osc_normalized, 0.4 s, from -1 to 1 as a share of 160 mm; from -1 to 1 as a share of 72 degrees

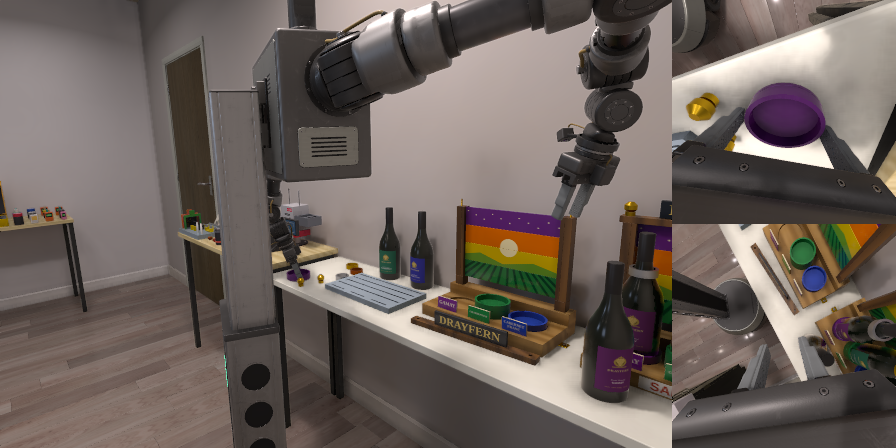R 506 -293 391, -4 34 -94, 99 10 0, 40. L 152 680 23, 34 -5 -94, 15 99 0, 105. Base. Camera -182 -925 542, 29 94 -19, 95 -31 -4

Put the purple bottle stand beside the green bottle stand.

[0.000, 0.000, 0.000, 0.000, 0.000, 0.000, 0.27, 0.000, -0.001, -0.001, 0.000, 0.000, 0.000, -0.73, 0.000, 0.000, 0.000]
